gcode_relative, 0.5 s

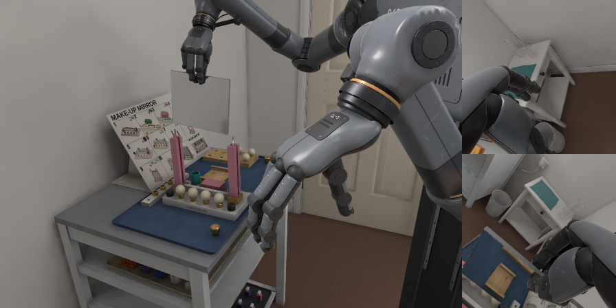R 452 -420 1181, 7 -9 -99, 59 81 -3, 0, tips 17 37 123, 24 54 124, 6 53 124, -14 43 57. L 453 203 1114, 0 0 -100, -100 0 0, 96, tips 17 13 122, 29 -106 123, 6 -107 125, -18 -107 121. Camera 627 522 1346, -24 -89 -38, -96 28 -4

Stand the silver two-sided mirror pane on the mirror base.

T1 G91 G1 X3.0 Y4.8 Z-13.0 A1.1 B-0.1 C-2.0 S0.0
T1 M100 (thumb) 0.9 1.9 -0.7
T1 M100 (index) 0.0 -2.1 -1.4
T1 M100 (middle) 0.0 -2.3 -1.9
T1 M100 (ring) -0.1 0.0 -0.9
